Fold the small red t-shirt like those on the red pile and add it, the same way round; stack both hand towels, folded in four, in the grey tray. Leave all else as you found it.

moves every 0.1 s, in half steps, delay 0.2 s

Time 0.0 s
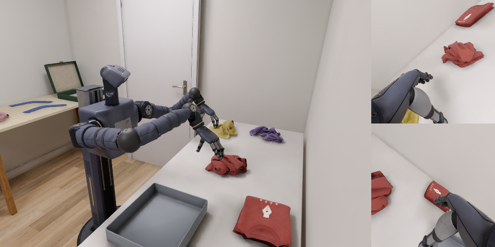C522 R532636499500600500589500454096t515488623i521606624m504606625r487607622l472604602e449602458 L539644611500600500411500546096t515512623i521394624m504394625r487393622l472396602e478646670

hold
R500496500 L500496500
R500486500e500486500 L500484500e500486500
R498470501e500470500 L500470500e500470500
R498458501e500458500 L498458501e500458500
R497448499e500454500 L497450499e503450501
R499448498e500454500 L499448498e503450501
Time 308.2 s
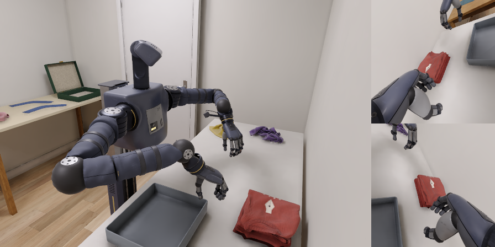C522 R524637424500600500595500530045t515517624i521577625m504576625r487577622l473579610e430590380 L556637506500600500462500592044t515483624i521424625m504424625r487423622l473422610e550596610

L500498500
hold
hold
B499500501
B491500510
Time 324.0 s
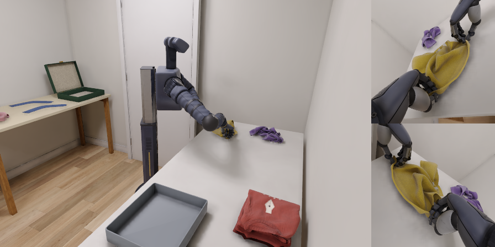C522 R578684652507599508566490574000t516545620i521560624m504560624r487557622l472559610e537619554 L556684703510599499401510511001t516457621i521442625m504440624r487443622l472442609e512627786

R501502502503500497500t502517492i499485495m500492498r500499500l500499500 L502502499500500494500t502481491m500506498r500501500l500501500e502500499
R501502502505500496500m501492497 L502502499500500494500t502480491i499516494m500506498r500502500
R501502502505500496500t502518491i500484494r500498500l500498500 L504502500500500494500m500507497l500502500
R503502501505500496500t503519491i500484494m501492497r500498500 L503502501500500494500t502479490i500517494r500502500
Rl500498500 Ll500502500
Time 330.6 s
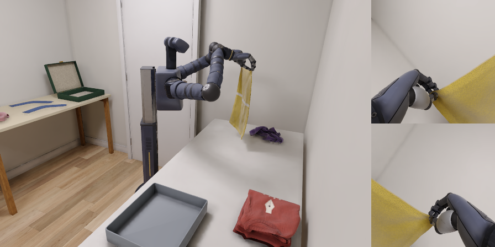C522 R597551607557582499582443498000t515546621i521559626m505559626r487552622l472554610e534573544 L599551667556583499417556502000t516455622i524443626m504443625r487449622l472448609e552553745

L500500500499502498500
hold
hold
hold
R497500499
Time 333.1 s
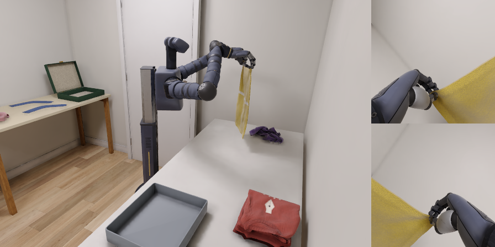C522 R593550598557582495582443493000t515546621i521559626m505559626r487552622l472554610e526573540 L599550658557582495419557508000t516454622i524443626m504443625r487449622l472448609e556552739

B500500442
R497498499500502500500 Lm501509496 B500500436
B500500430
B500500425
L497498499 B500500421
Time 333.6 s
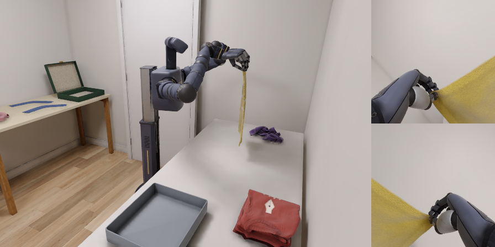C522 R575550571555582482578443474000t515546620i521559625m505559626r487552622l472554610e497573529 L594550629555582482422557525000t516454622i524443626m504443625r487449622l472448609e570552717

R497500499 L497498499 B500500420
Rm500490495 B500500419
B500500418
Li496518493 B500500418
Rt504519491i499482493 B500500421
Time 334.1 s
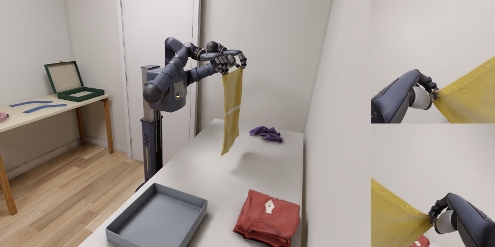C522 R538550540546582465565443450000t514546620i521559625m504559626r487552622l472554610e455573526 L575550588546582465435557549000t516454622i524443626m504443625r487449622l472448609e581552683

B500500425
Rr500499500 Lt503478489i497519492m500509496r500501500 B500500430
Rt504520490 B500500435
B500500441
B500500448
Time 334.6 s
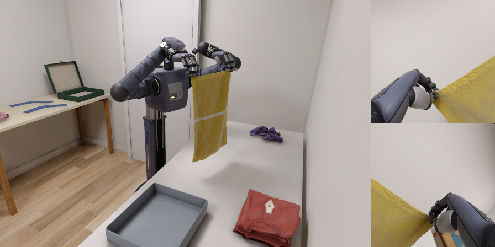C522 R505550526536582455551443436000t514547621i520559626m504559626r487552622l472554610e418573534 L553550564536582455449557564000t516455622i522443626m504444625r487450622l472448609e582552650

R503500501 B500500457
Ll500501500 B500500466
L503500503 B500500475
R503498503 B500500484
R505498502 L505500502
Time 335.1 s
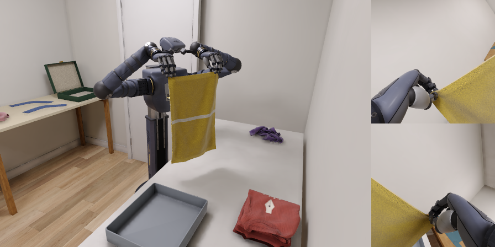C522 R484550521529582450541443429000t514547621i520558626m504559626r487552622l472554610e399573542 L537550552529582450459558571000t516454622i521443626m504444625r487450622l472449609e578552633

hold
hold
hold
hold
hold
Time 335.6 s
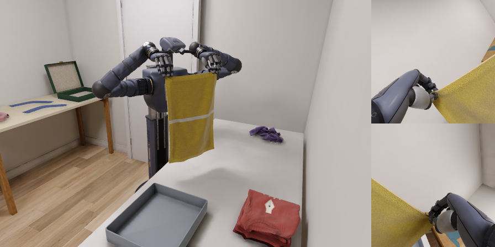C522 R483550521528582450540443429000t514547621i520558626m504559626r487552622l472554610e398573543 L536550551528582450460557571000t516454622i521443626m504444625r487450622l472449609e578552632

hold
hold
hold
hold
hold
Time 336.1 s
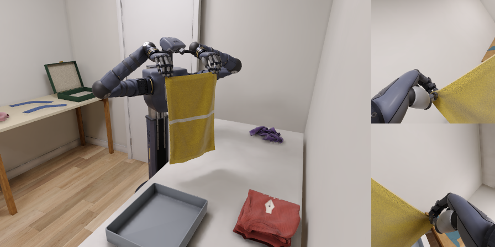C522 R483550521528582450540443429000t514547621i520558626m504559626r487552622l472554610e398573543 L536550551528582450460557571000t516454622i521443626m504444625r487450622l472449609e578552632

hold
hold
hold
hold
hold
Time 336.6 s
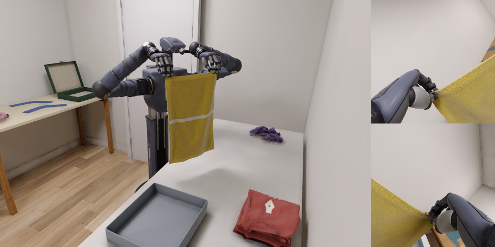C522 R483550521528582450540443429000t514547621i520558626m504559626r487552622l472554610e398573543 L536550551528582450460558571000t516454622i521443626m504444625r487450622l472449609e578552632

hold
hold
hold
hold
hold
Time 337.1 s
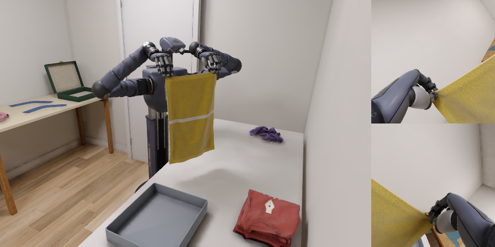C522 R483550521528582450540443429000t514547621i520558626m504559626r487552622l472554610e398573543 L536550551528582450460558571000t516454622i521443626m504444625r487450622l472449609e578552632

hold
hold
hold
hold
hold
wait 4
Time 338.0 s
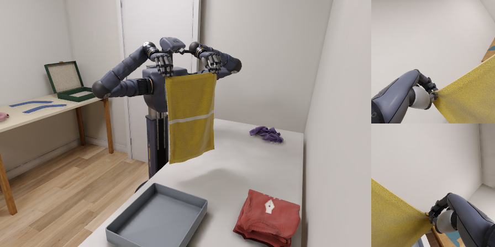C522 R483550521528582450540443429000t514547621i520558626m504559626r487552622l472554610e398573543 L536550551528582450460558571000t516454622i521443626m504444625r487450622l472449609e578552632

R504500500 L505500502
R535500501500498500500 L533500507500498500500
R565502502 L560502511
R581504499500498500500 L576504509500496500500
R582506496500496500500 L577506504
R572506491500496500500 L568508499500496500500
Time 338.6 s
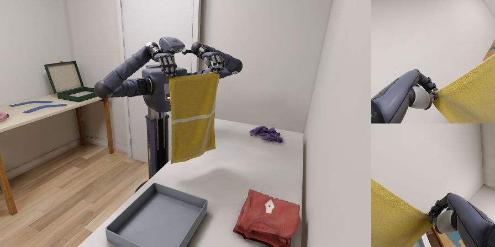C522 R492550521529582450541443429000t514547621i520558626m504559626r487552622l472554610e408571540 L544550552529582450459558571000t516454622i521443626m504444625r487450622l472449609e584555637

R561508487500496500500 L558508495500496500500
R557510482499496498500 L554508490500496500500e520514524
R559512479497496499500 L557510486500496500500e517512521
R559512479 L556512485
R558512478500496500500 L556514483500496500500
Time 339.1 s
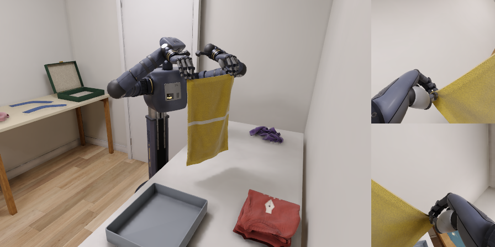C522 R510552518531582452543443430000t514547621i520559626m504559626r487552622l472554610e421571538 L561552551531582452456557569000t516454622i521443626m504444625r487450622l472449609e590560644

R553514477e532502498 L550514480
R547514473499496498500 L548514475500496500500
R546516465 L545516466
R547520454 L543520455
R543524445 L541524445
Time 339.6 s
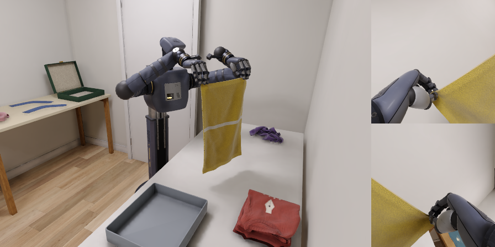C522 R525556511532582453546443432000t514547621i520559626m504559626r487552622l472554610e431573537 L576556545532582453454557568000t516454622i521443626m504444625r487450622l472449609e592565645

R535528441 L537528441e492516479
R524530450 L526528451e493514481
R515530466 L515530466e495514487
R503530490500500500500 L503530490500500500500
R491534510503500503500 L493532509501500502500
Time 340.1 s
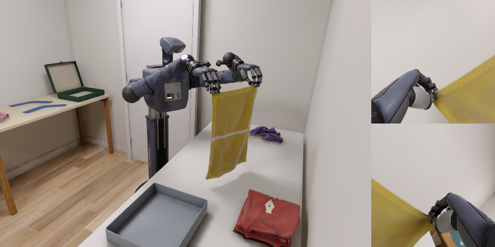C522 R535563498532582453546443432000t514547621i520559626m504559626r487552622l472554610e437577537 L585564532532582453454557568000t516454622i521443626m504444625r487450622l472449609e590569639

R483534524e475512497 L486536525503500503500
R479536530503500503500 L480538531
R478536532505500502500 L478534532503500503500
R480534531505500502500 L479534530505500502500
R479532530503500503500 L480530531505500502500
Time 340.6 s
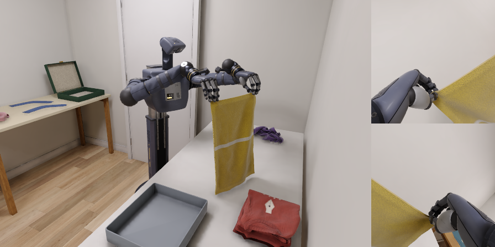C522 R532573502530584455547445431000t514547621i520559626m504559626r487552622l472554610e431581536 L582573536531584454453555569000t516454622i521443626m504444625r487450622l472449609e593574643

R478530532503500503500 L478532532505500502500
R476532533503500503500 L479532534503500503500
R476532533505500502500 L477532535503500503500
R478532532506500504500 L476532533506500504500e508506516
R478534532e481506501 L478534532e508506516
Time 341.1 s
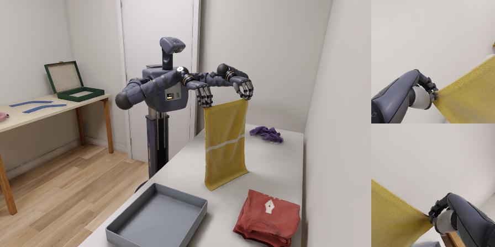C522 R526582510529586457548449429000t514547621i520559626m504559626r487552622l472554610e426586536 L577582544529586457452551571000t516454622i521443626m504444625r487450622l472449609e596578647

R479536534503500503500 L478534532505500502500e508508514
R477534535505500502500 L477536535505500502500
R477534535506500504500 L477536535503500503500
R477536535 L477536535503500503500
R477538535503500503500 L477536535506500504500t503477488
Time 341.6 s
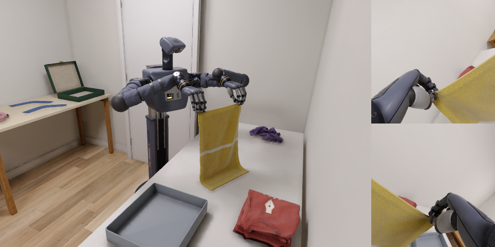C522 R520591519527588461549453427000t514547621i520558626m504559626r487552622l472554610e420589536 L570591553527588461451547573000t516454622i521443626m504444625r487450622l472449609e598580650

R477538535503500503500 L477536535
R476536533505500502500 L477538535505500502500
R477538535506500504500 L477538535505500502500
R476540537507500506500m500489496 L475538535506500504500e503508507
R476542537509500507500l501499500 L476540537509500507500
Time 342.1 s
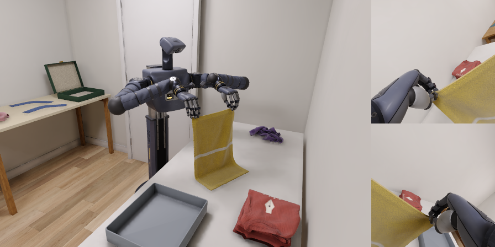C522 R514602529525590464550457425000t514547621i520558625m504559626r487552622l472554610e416593537 L564602563524590464449543575000t516454622i521443626m504444625r487450622l472449609e599585653

R474542538509500507500i500485494e484506502 L476542537511500506500
R474542538509500507500r500499500 L474542538511500506500
R474542538511500506500 L474544538511500506500
R474544538511500506500t504518491i498485494m502490495l500499500 L474544538509500507500
R475542535509500507500r500499500 L476544537509500507500
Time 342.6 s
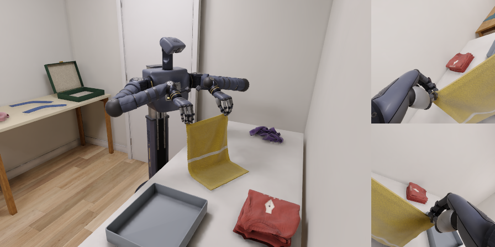C522 R507613539519594471553465422000t515550620i522554625m503557626r487551622l473553610e413596538 L557613573519594472447534578000t516454622i521443626m504444625r487450622l472449609e599589654

R477542535509500507500m501490495 L476542537511500506500
R477540535512500508500r500499500 L477540535512500508500
R478540532513500510500i497485493m500489495l500499500 L478538532513500510500e498508501
R480538531513500510500t504518490 L480538531514500509500e498510501
R480538531514500509500 L479536530514500508500e500516500
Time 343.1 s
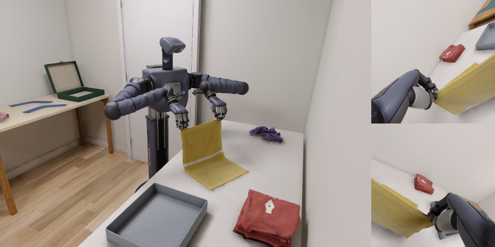C522 R500624549513597481555477419000t515550620i522554625m503557626r487550622l473552610e411601539 L550625583513597481445523580000t516455622i521443626m504444625r487450622l472449609e599594655

R479538530514500508500i500483493 L479536530514500508500e500518500
R480536527512500508500 L481536529512500508500e499516503
R489520515 L489522517508500505500
R498506505503500503500
hold
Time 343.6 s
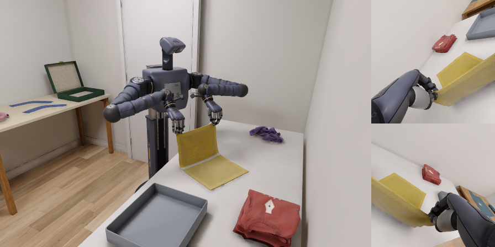C522 R495634557506600492556490418000t514550620i520555625m503556626r487550622l473551610e410604540 L545634591505600492444510582000t516455622i521443626m504444625r487450622l472449609e599597655

hold
hold
Lm501509496
hold
R501500497
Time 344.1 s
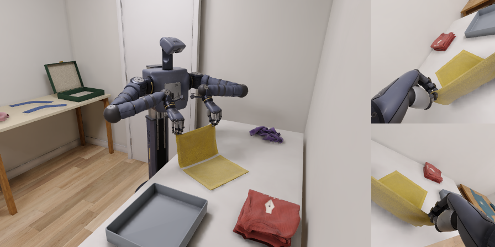C522 R495635557505600493556491418000t514550620i520555625m503556626r487550622l473551610e410604540 L545635591505600493444509582000t516455622i521443626m504444625r487450622l472449609e599597655

hold
hold
hold
hold
hold
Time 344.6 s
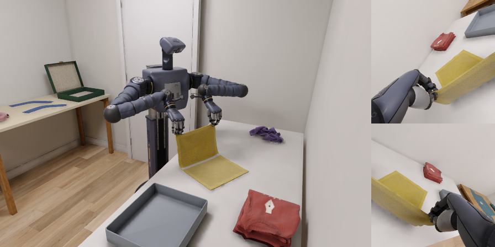C522 R495635557505600493556491418000t514550620i520555625m503556626r487550622l473551610e410604540 L545635591505600493444509582000t516455622i521443626m504444625r487450622l472449609e599597655

hold
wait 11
R514500482503500501500 L513500484503500501500
R529502463505500502500 L527502466504500505500
R536504454506498504500 L533506459507498506500
R536508454506498504500e516494496 L533508459506498504500
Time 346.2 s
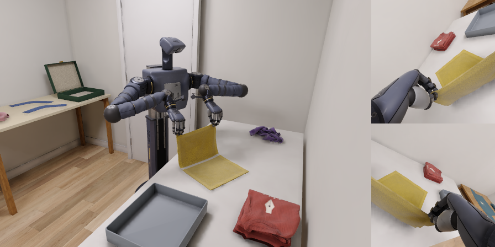C522 R497635553504600495556493417000t514550620i520555625m503556626r487550622l473551610e411604540 L547635588504600495444507583000t516455622i521443626m504444625r487450622l472449609e599597656

R533508457506498504500e518490495 L532508460506498504500
R531508458506498504500 L530508462504498505500
R531510458505500502500 L531510464504498505500
R532512460505500502500t504519490 L531512464505498502500
R532516460503498503500 L530514462505498502500
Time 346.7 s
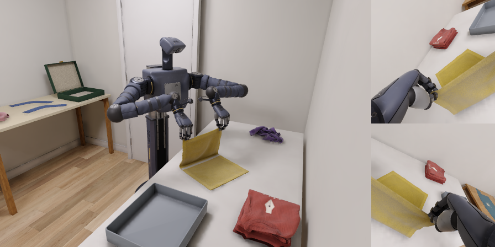C522 R507637542500600501558501418000t514550620i520554625m503556626r487550622l473551610e416603539 L556637578499600500442499582000t516455622i521443626m504444625r487450622l472449609e599598655

R532518460504498505500 L529518463503500503500
R530522461506498504500 L529520465504500505500e497500493
R530522461505498502500r500499500 L528522468506498504500
R530524462503500503500 L527522466505498502500
R529526463503500503500 L526526466503498503500
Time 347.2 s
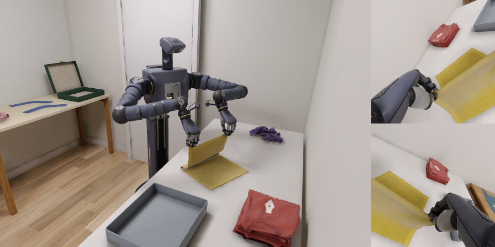C522 R515642531496600506559507419000t514550620i520555625m503556626r487549622l473551610e422605538 L564642568496600506441493581000t516455622i521443626m504444625r487450622l472449609e597598652

R527528464503498503500 L528526468503498503500
R527528464503498503500 L527528470503498503500
R526530466503500503500 L525532471503498503500
R526534466503500503500 L523534472503498503500
R526536466503500503500 L523536470503500503500
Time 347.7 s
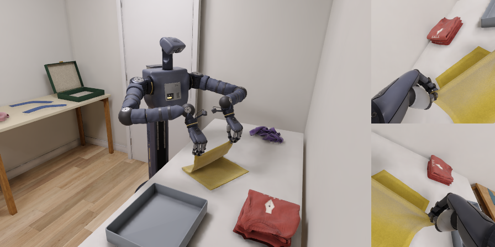C522 R523650522493599510559512420000t514550620i520555625m503556626r487549622l473551610e430607539 L570650559493599510440488579000t516455622i521443626m504444625r487450622l472449609e595601648

R524536469503498503500 L523536472505500502500
R524536469503498503500e532504505 L524538473505498502500
R523536470503500503500e534502504 L522536474503498503500
R521536470503500503500 L522536474503498503500
R521536472503498503500 L520536475503498503500e485506478
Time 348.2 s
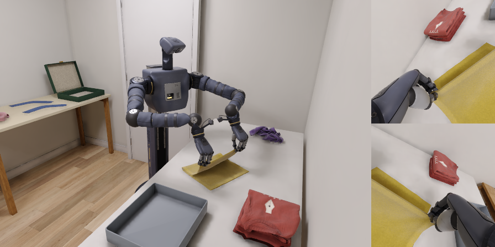C522 R529660513489598514560517422000t514550620i520554625m503556626r487549622l473551610e440609540 L576660552490598514440483578000t516455622i521443626m504444625r487450622l472449609e591605642

R521536472503498501500 L519536478
R520538475503500501500 L519536478503500501500
R518538476503500503500 L519540478503500503500
R518540476 L518542476503498503500
R520546473503500501500 L519546478
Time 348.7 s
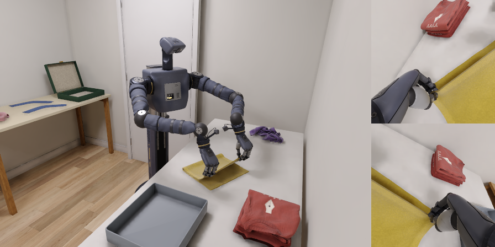C522 R535670506487598517560522423000t514550621i520554625m503556626r487549622l473551610e450612543 L582670545487598517440478577000t516455622i521443626m504444625r487450622l472449609e586608636

R518548476503500501500 L518546480503500501500
R511530485501500502500 L512530487
hold
hold
L499498503
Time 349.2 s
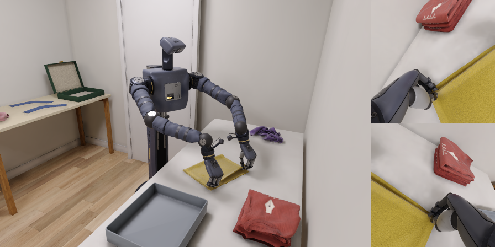C522 R539679502485597519560524424000t514550621i520554625m503556626r487549622l473551610e460614547 L585679541485597519440476576000t516455622i521443626m504444625r487450622l472449609e581612630

hold
R499502498
R503506497 L504504499
R502508495 L503508497
R504508494 L502510495
